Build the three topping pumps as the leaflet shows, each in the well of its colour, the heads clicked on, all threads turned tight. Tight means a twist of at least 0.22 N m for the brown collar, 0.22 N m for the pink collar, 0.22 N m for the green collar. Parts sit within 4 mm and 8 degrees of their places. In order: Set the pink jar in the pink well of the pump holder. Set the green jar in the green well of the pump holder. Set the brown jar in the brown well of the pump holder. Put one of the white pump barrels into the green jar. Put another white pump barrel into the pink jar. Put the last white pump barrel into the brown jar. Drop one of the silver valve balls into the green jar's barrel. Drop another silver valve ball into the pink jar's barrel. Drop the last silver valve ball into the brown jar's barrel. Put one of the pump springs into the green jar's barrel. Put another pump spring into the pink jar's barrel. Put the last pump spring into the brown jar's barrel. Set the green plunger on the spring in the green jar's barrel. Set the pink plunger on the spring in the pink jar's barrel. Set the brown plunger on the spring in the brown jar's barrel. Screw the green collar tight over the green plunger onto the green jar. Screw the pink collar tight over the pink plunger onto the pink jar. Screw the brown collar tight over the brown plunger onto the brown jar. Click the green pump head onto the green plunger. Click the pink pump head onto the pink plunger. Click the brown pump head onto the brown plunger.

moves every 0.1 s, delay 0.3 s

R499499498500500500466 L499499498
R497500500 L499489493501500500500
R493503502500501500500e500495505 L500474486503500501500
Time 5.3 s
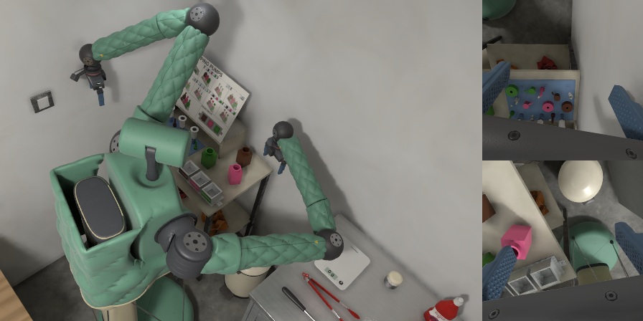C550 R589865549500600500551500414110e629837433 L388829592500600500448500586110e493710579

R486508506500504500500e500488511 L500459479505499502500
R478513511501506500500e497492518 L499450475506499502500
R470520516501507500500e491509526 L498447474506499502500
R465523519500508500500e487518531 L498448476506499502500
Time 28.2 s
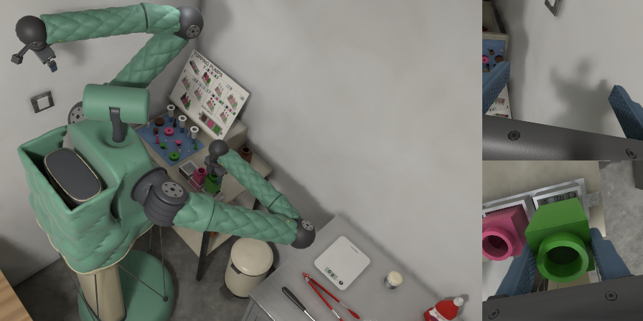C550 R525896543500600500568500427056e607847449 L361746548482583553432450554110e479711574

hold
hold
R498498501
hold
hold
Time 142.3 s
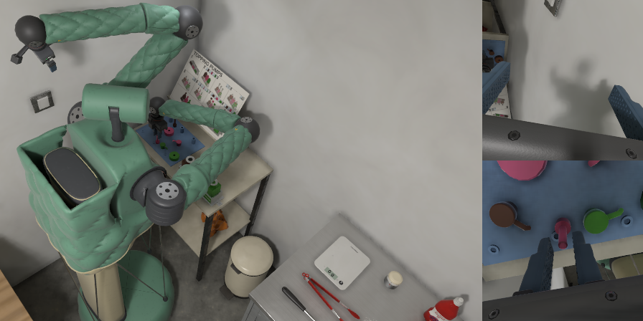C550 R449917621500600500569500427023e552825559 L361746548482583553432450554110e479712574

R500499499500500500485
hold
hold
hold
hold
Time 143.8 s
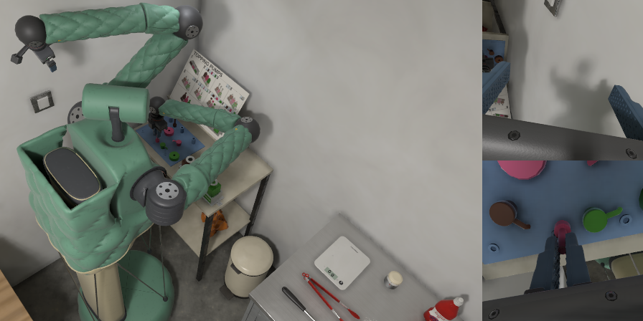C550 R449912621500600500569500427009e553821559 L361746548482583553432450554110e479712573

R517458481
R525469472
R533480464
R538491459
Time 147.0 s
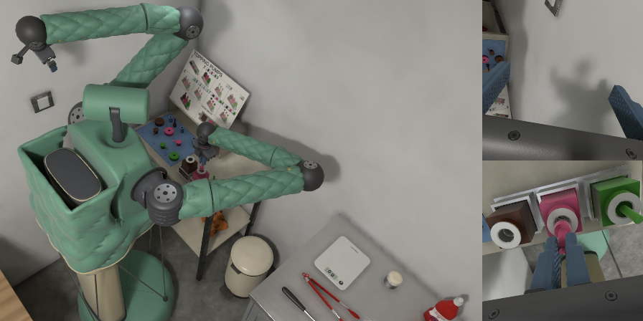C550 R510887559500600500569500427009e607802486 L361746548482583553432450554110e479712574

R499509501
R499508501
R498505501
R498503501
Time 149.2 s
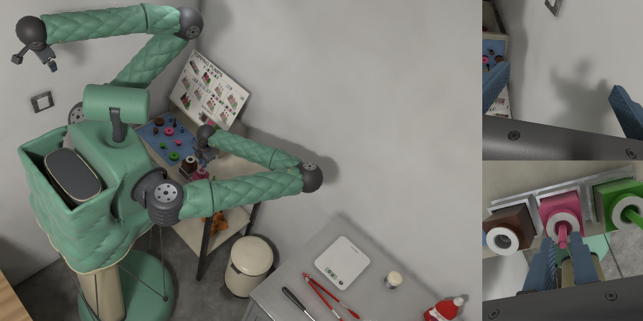C550 R510890559500600500569500427019e606804486 L361746548482583553432450554110e479712574

R478510549502500498500
R477512552502500498500e478508551
R476514552502500498500
R476513552503499497500
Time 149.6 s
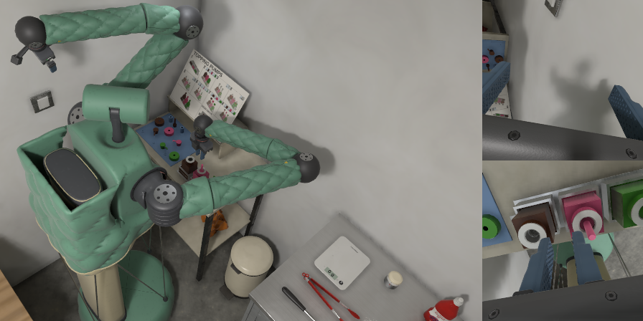C550 R504886572502600501569500427023e600802503 L361746547482583553432450554110e479712574

R476513552
R477513553503500498500
R477513553503500498500
R477513553503500498500
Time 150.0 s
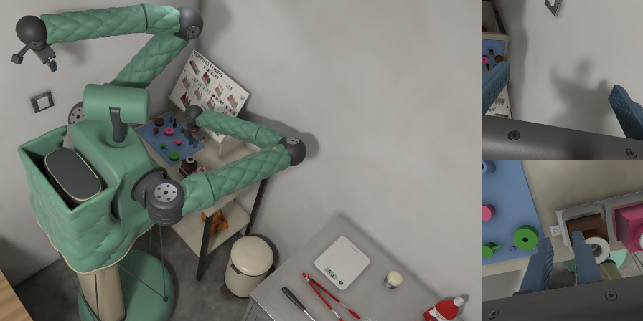C550 R494892594505600504569500428023e588806524 L361746548482583553432450554110e479712574

R478513552503500498500
R478513552503500498500
R478513550502500497500
R478513550502500497500
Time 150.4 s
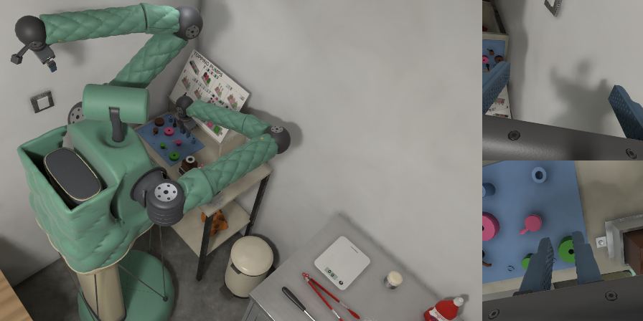C550 R486897613507600506569500428023e578810537 L361746548482583553432450554110e479712574

R478512550503500498500
R481511545503500499500
R485509537503500499500
R489505527502500499500
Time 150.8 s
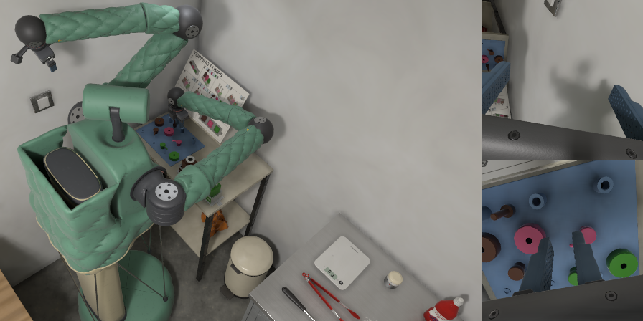C550 R474904638511599509569499427023e558816555 L360746548482583553432450554110e479712574

R493503518502500499500
R497501508
R498499502
hold
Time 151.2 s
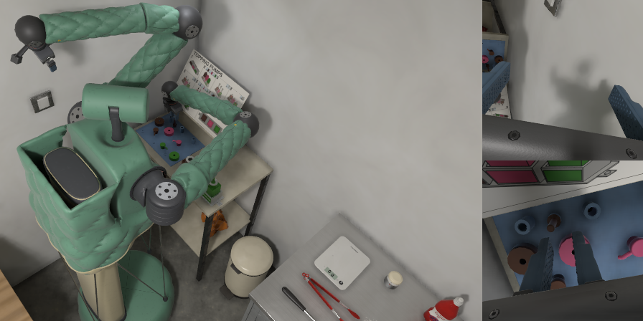C550 R468908652512599511569500427023e548819562 L361746548482583553432450554110e479712573

hold
R500499499
hold
hold
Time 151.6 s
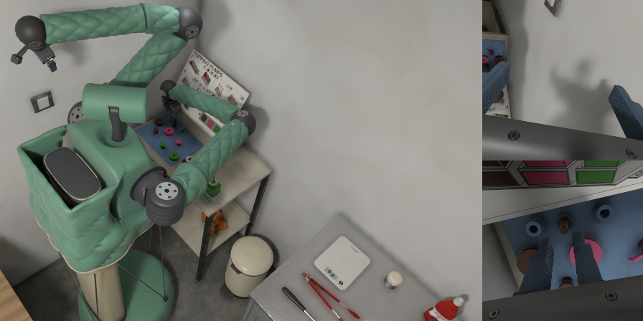C550 R467909654512598512569500427023e547819562 L361746548482583553432450554110e479712573

R502499497
hold
R501498498
hold
hold
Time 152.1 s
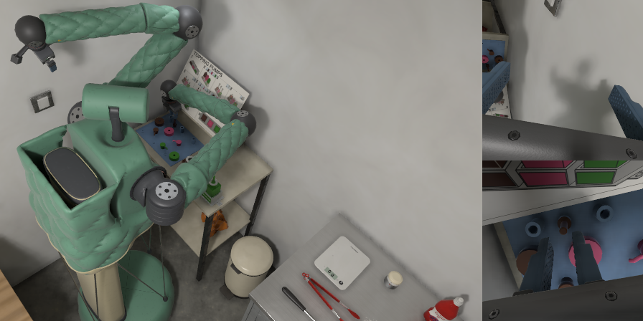C550 R468909654512598512569500427023e548819562 L361746548482583553432450554110e479712573

R500504499
R500510500
R501516500
R502518501
R503516501
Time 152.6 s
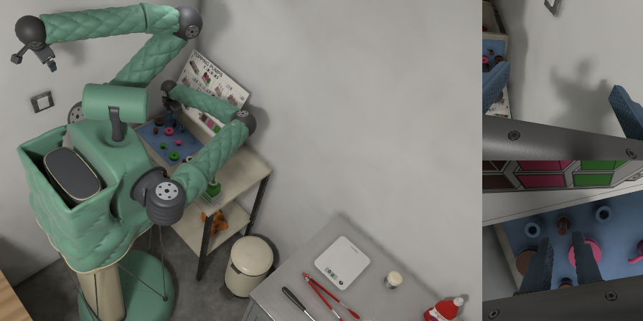C550 R468910654512599512569500427023e547821562 L360746548482583553432450554110e479712573

R502510500
R500504499
hold
hold
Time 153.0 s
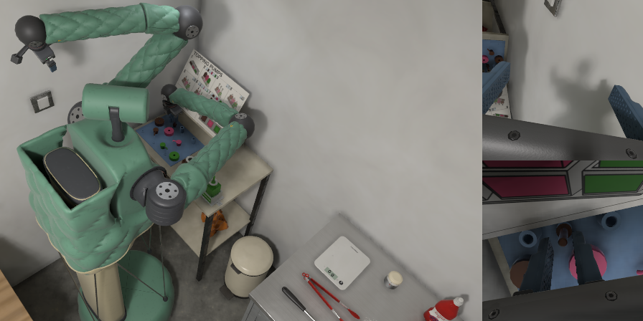C550 R469917655512599512569500427023e546824563 L361746548482583553432450554110e479712573

R500498498500500500485
hold
hold
R500498499
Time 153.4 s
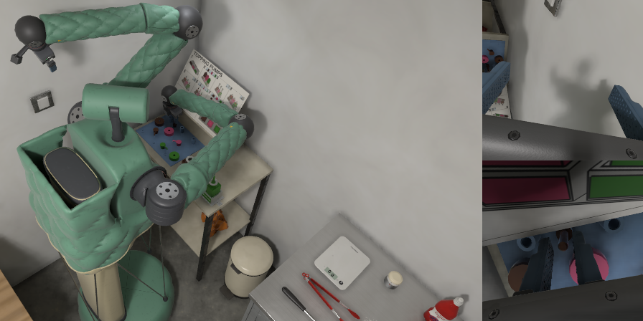C550 R468918655512599512569500427023e546825563 L360746548482583553432450554110e479712573

R500497499
R499492498
R498485497
R497474496
R496463494
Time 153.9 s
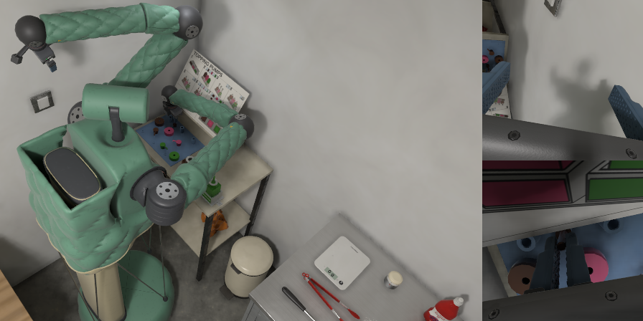C550 R468918655512599512569500427009e546824563 L361746548482583553432450554110e479712573

R496457490
R498458484
R502460474
R507468465
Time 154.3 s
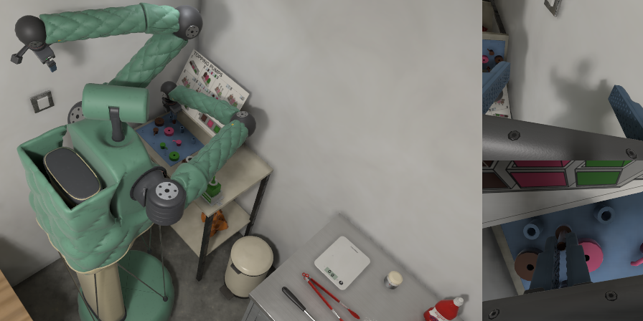C550 R467907653512598512569500427009e548817562 L361746548482583553432450554110e479712573

R512477456
R517486450
R519492446
R519496446
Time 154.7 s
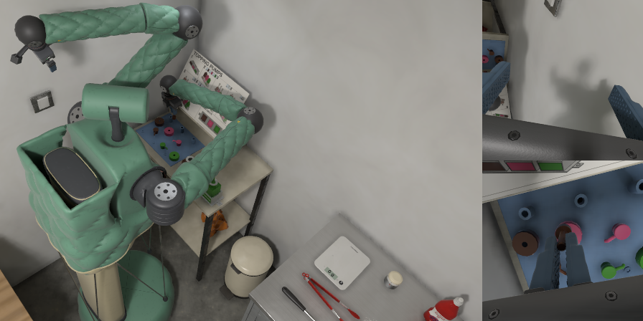C550 R469892642512598512569501427009e558807556 L361746548482583553432450554110e479712573

R519497446
R519497447
R518496447
R518496447
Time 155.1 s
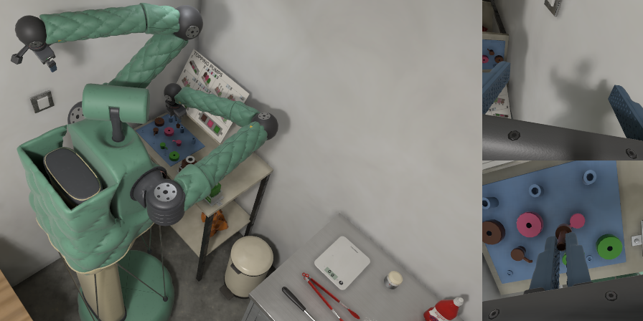C550 R477889621512598513569501427009e572804543 L361746548482583553432450554110e479712574

R518496447e526493465
R518497447
R517497450
R516497455
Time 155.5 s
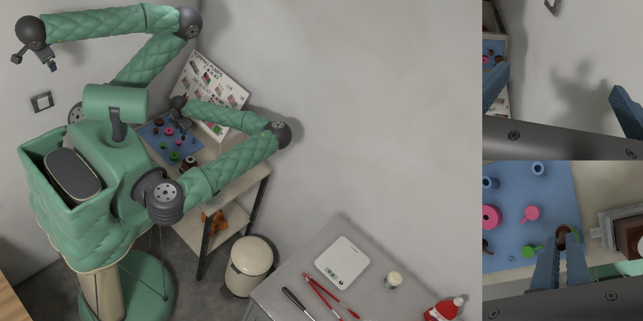C550 R485888599512598513569501427009e584801529 L361746548482583553432450554110e479712574

R513497464
R509498473
R505500483
R502501492
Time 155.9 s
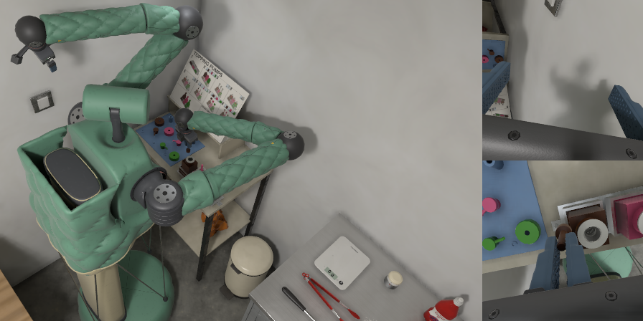C550 R493887580512598513569501427009e593799516 L361746548482583553432450554110e479712574

R500501498
hold
hold
hold
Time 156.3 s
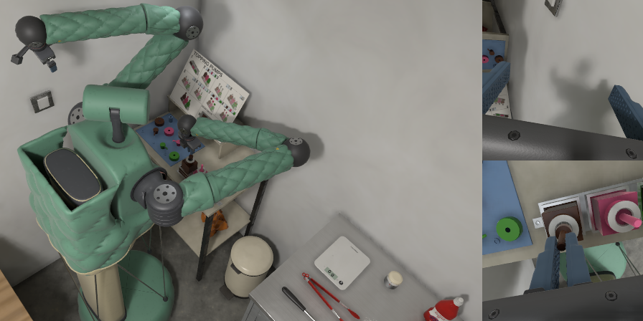C550 R495887574512598512569501427009e595799512 L361746548482583553432450554110e479712574

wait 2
R498499499
R498499500
R498499500
hold
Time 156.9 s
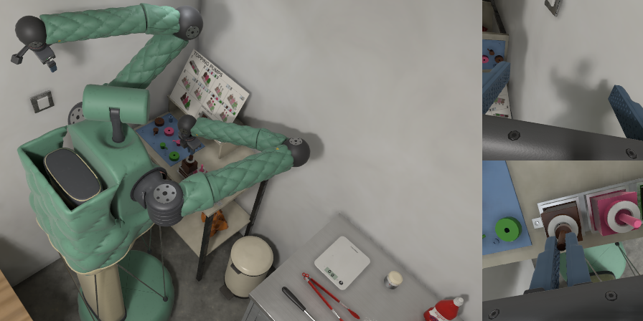C550 R495887574512599512569500427009e595800512 L361746548482583553432450554110e479712574

hold
R498502499
R497505499
R497508499
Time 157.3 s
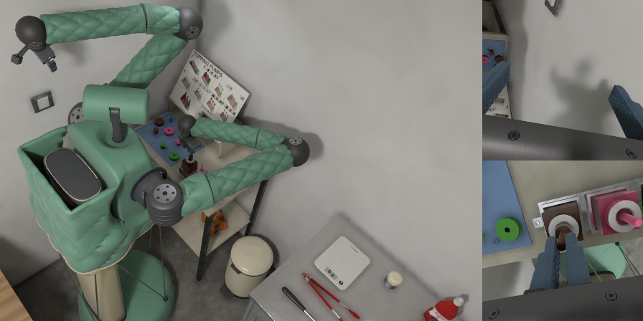C550 R495887574512599512569500427009e595800512 L361746548482583553432450554110e479712574

R498509500
R498508500
R498505500
R498503500
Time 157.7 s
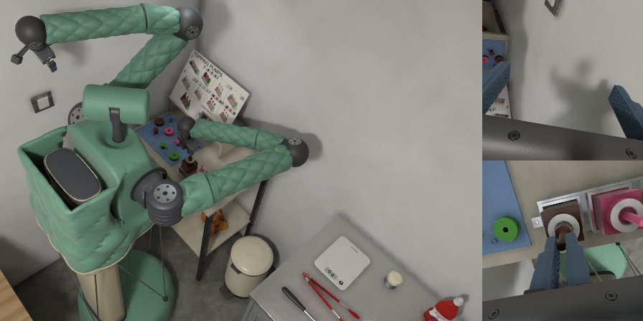C550 R495890574512599512569500427009e595801513 L361746548482583553432450554110e479712574

R498503501
R499503500
R499503499
R499502499
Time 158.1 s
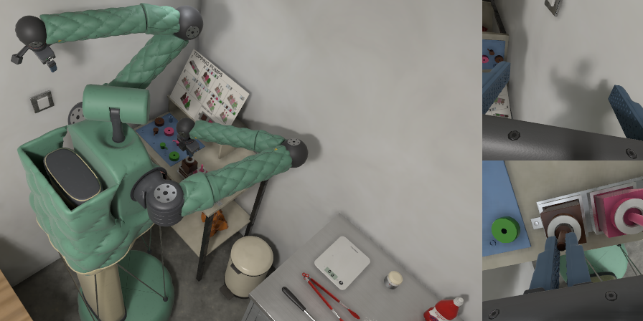C550 R494893575512599512569500427009e594804514 L361746548482583553432450554110e479712574

hold
hold
hold
R499499499500500500510
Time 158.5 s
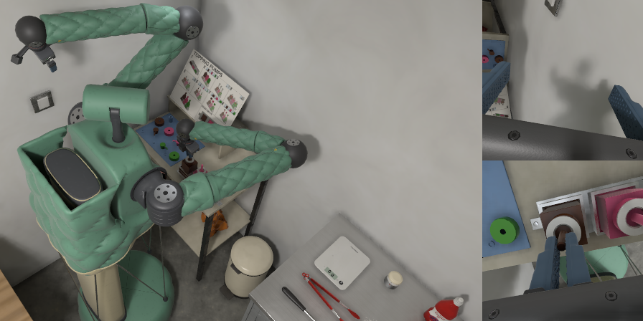C550 R494894575512599512569500427009e594805514 L361746548482583553432450554110e479712574

hold
hold
hold
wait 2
R499495499
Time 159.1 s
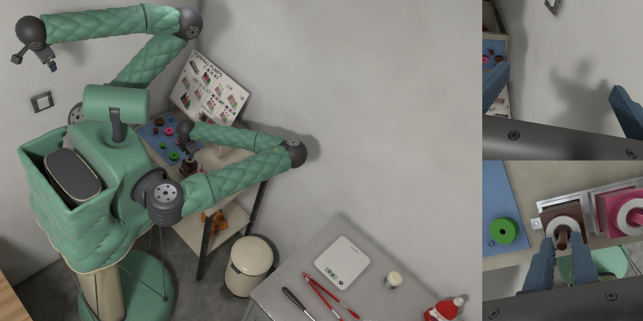C550 R494894575512599512569500427019e594805514 L361746548482583553432450554110e479712574

R498488498
R496478498
R492468499e497479501
R487469504499500501500
R483480511498500502500
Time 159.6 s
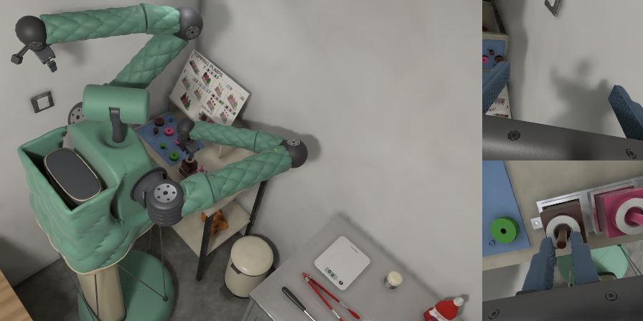C550 R494891574512599512569500427019e594802514 L361746548482583553432450554110e479712574

R480500521497500503540
R477520529496500504540
R476534533495500505540
R476540534495500505529
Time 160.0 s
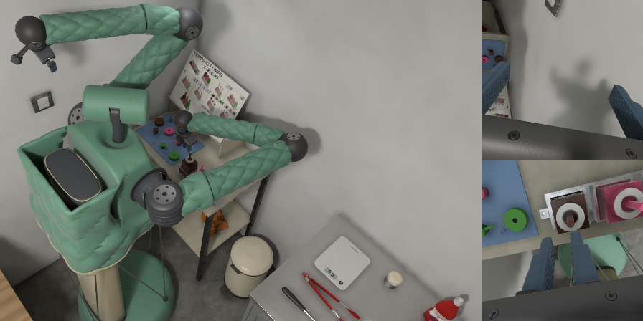C550 R489882577510599510569500427019e591798520 L361746547482583553432450554110e479713574

R479542530496500504500
R480545527497500504500
R485542519499500503500e486533515
R491538511500500502500e490526509
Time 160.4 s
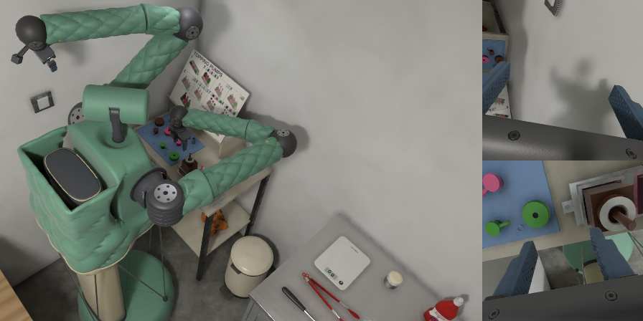C550 R479896591504600503569499427065e582812533 L361746548482583553432450554110e479713574

R496530505
R499520501
R500510499
hold
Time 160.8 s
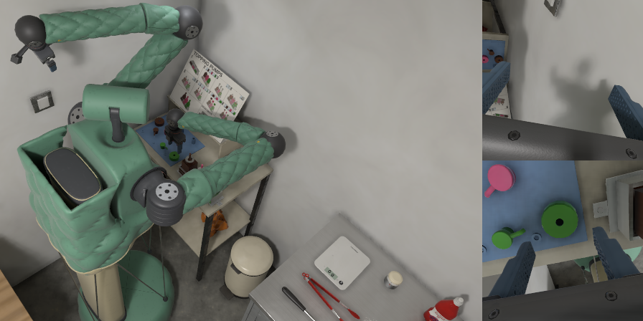C550 R473913598500600500569500427065e577823538 L360746548482583553432450554110e479712574

R500500499500500500500
hold
hold
hold
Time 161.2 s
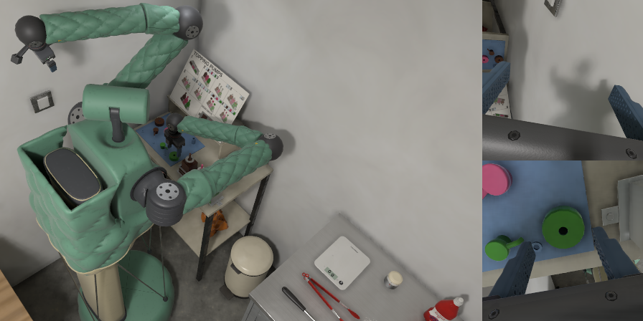C550 R473918598500600500569500427065e576825538 L361746548482583553432450554110e479712574

hold
R501498498
hold
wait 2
R499504499
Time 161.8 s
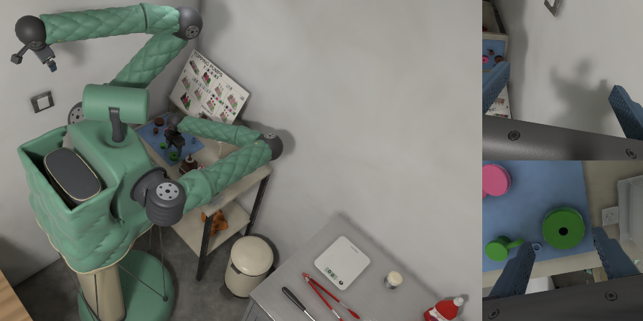C550 R474918598500600500569500427065e576824538 L361746548482583553432450554110e479712574

R499511499
R500518498
R500521498
R500517499
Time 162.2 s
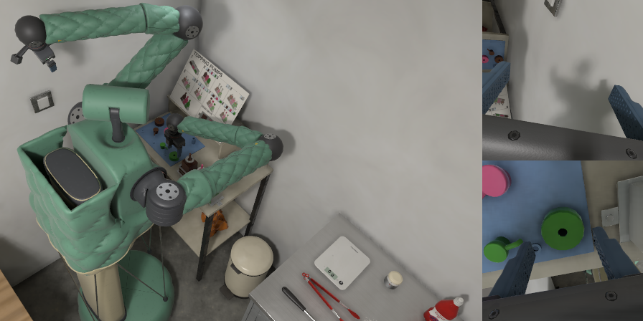C550 R473920598500600500569500427065e576826538 L361746548482583553432450554110e479712574

R500511499500500500481
R500505499
hold
hold
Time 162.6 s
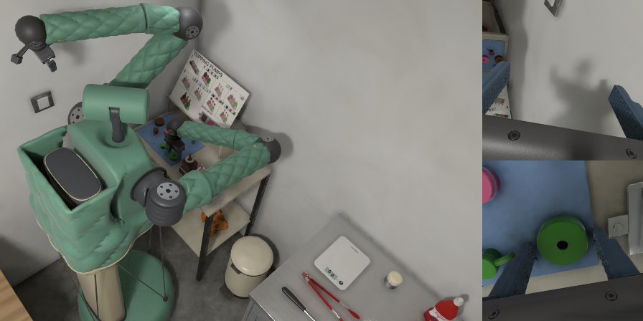C550 R474927598500600500569500427065e575831538 L361746548482583553432450554110e479712574

hold
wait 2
R500493499
R500484499
R499472498
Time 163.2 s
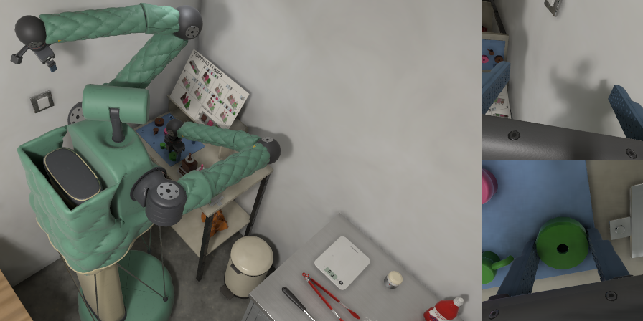C550 R474928598500600500569500427054e575831538 L361746548482583553432450554110e479712574

R499461498
R500454499
R500452499
R501454497500499500500
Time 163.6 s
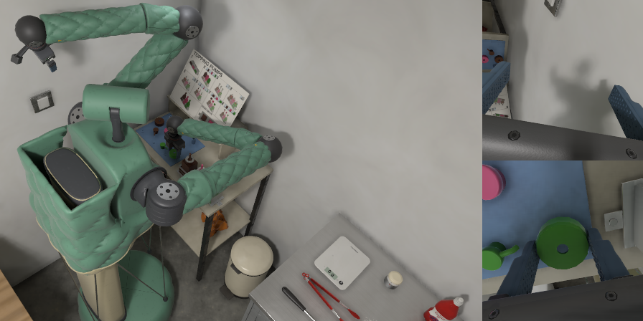C550 R473918598500600500569500427054e576825538 L361746548482583553432450554110e479712574

R503453495500497500500
R510456488500492500500
R518460480500487500500
R527472469500480500500
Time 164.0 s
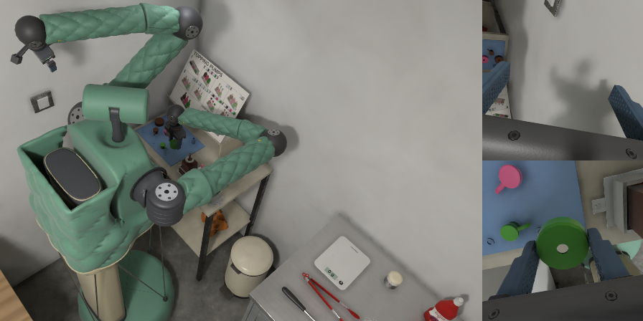C550 R474899597500600500570500429054e579814536 L361746548482583553432450554110e479712574

R534483462500475500500e529485456
R538491457499472500500e532488449
R539496457499471500500e531490446
R539497457499470500500
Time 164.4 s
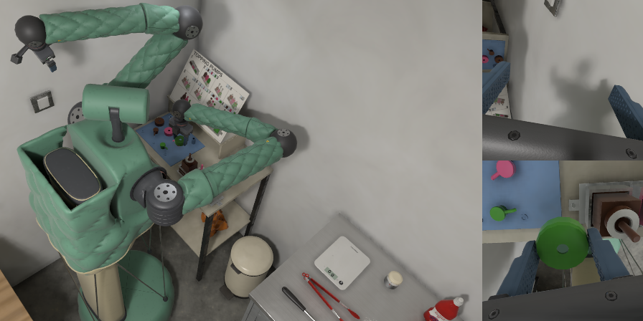C550 R485887587500600501586500449054e589804523 L361746548482583553432450554110e479712574

R538499457500471500500
R537498458500471499500
R538497458500471499500
R535497461499473499500
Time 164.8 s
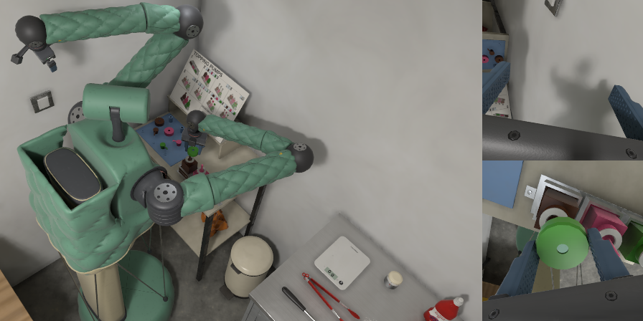C550 R501886570499600500599501489054e601800500 L361746548482583553432450554110e479711574

R531498465499476500500e512494444
R525497472499480500500e507494455
R518498480500485500500e505497464
R510499489500491499500
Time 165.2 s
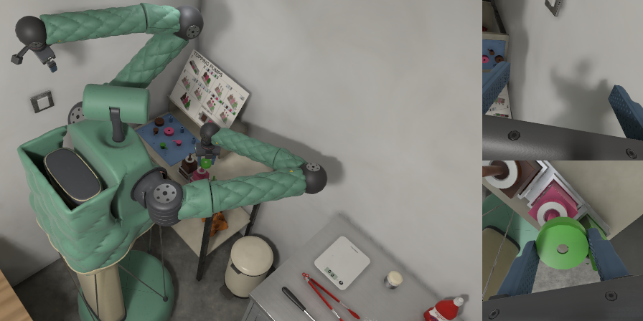C550 R515885555500600500597500523054e608799481 L361745547482583553432450554110e479711574

R504502494500495499500
R501501498
hold
hold
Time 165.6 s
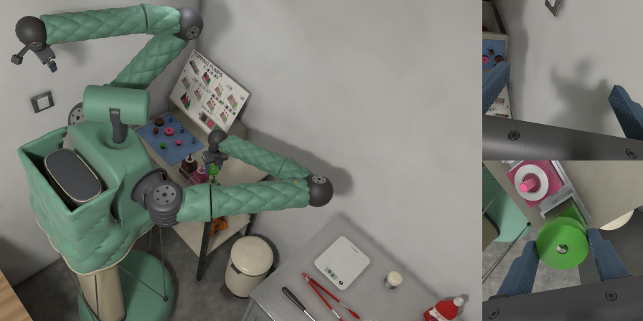C550 R523885548500600500591500542054e611797465 L361746547482583553432450554110e479712574

hold
hold
hold
R497499501
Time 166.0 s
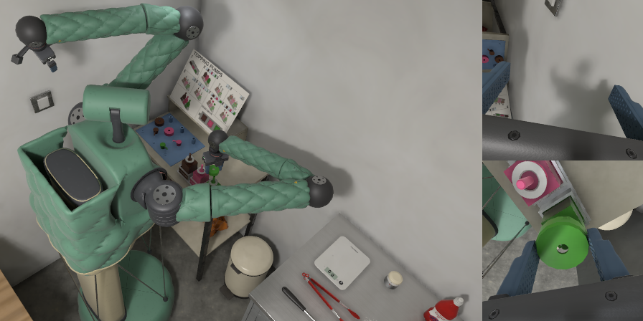C550 R523886547500600500591500542054e611797465 L361746548482583553432450554110e479712574

hold
R497499501
hold
hold
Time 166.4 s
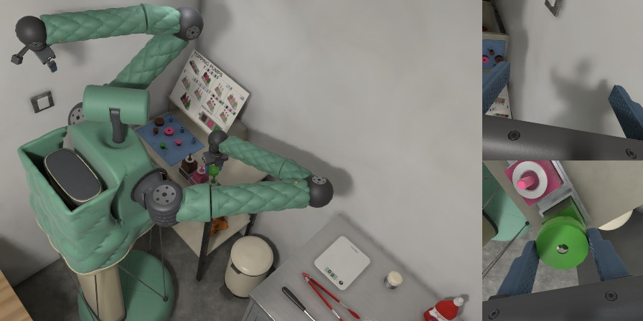C550 R523886548500600500591500542054e611797465 L361746547482583553432450554110e479712574

R501500496
R503503491
R504507488
R503510489
